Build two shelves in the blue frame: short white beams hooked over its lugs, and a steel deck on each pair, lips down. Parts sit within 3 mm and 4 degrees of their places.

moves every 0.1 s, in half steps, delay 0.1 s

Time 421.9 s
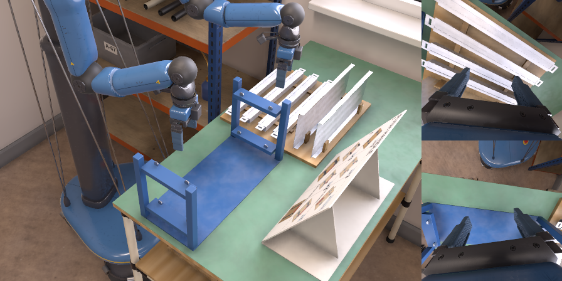C543 R480739508500600500534500594094e409706536 L560739583500600500534500594094e488690617

hold
R509490495499496496500 L488498502500498498500
R522476487499490490500 L472496504499494492500
R539458476496484482500 L449492509498488486500
R554440468494476475500 L426490518495482480500
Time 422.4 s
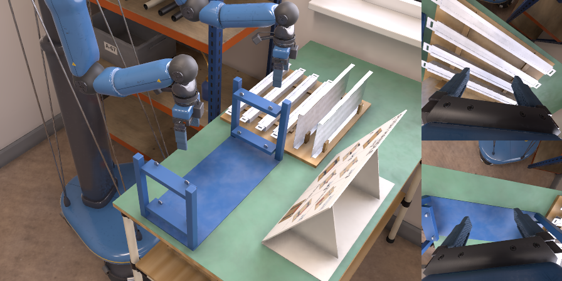C543 R485734506507600499527499596094e412705535 L554738584506600499529499596094e480695620

R567424462494470469500 L409488527491478477500
R577416457493468465500 L398486536485474476500
R579410455493466467500 L393486543480474474500
R579408457492466469500 L393486545480474474500
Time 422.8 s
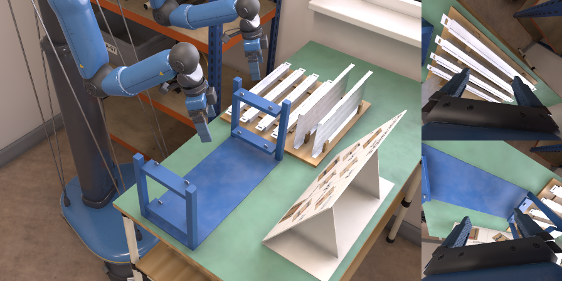C543 R499719498530596499506499600094e420704530 L535735590523597493514504599094e460703629

R577406459494466471500 L401486544481476476500
R575406459494466473500 L412488538481478480500
R569412460494468475500 L432490532486482484500
R562422465497472478500 L452492521490488489500
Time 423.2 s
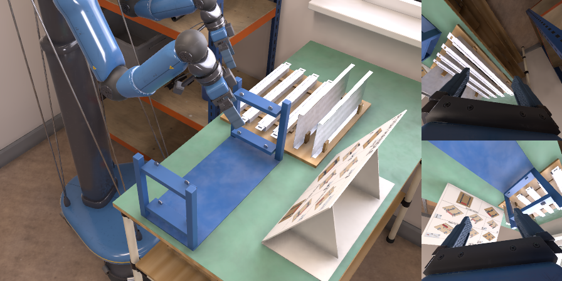C543 R518695487551586506477507597094e438697517 L513732600542589485497518598094e424703651

R549438473498478482500 L473496512493494493500
R534456481498484486500
R519474489499492492500 L500500502500500500500
hold
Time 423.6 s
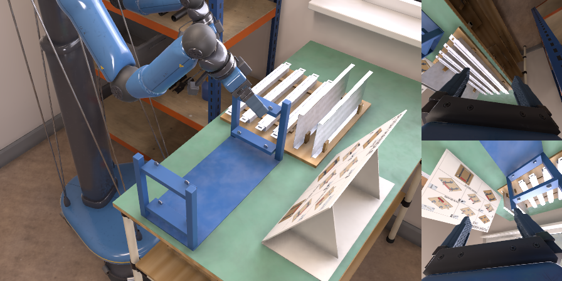C543 R526685483558581512466510593094e444692510 L509732601546587483495521598094e419701655

R500498500 L498500500
hold
hold
R500500500
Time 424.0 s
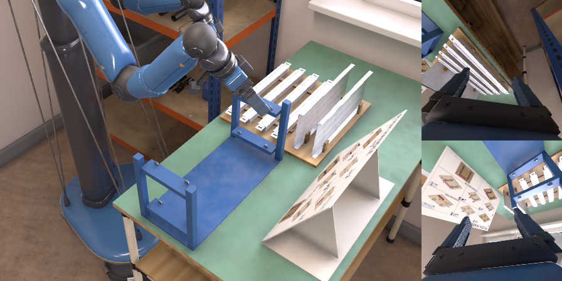C543 R526685483558580512466511593094e444692510 L509732602545588484495521598094e419702655

B500500499
B500500493
B501500482
B502500470
B502501460
